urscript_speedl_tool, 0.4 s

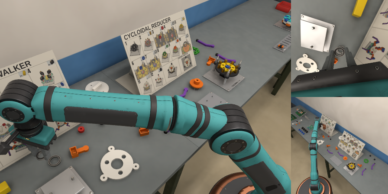R -272 637 392, -1 100 -1, -96 0 26, 31. Base. Camera 741, 5 69 72, 100 -7 0

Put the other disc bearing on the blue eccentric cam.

speedl(in_tool([-0.211, -0.171, -0.024, -0.02, 0.03, -0.26]), a=5)
rq_move(255)
set_base([0.000, 0.000, 0.000])
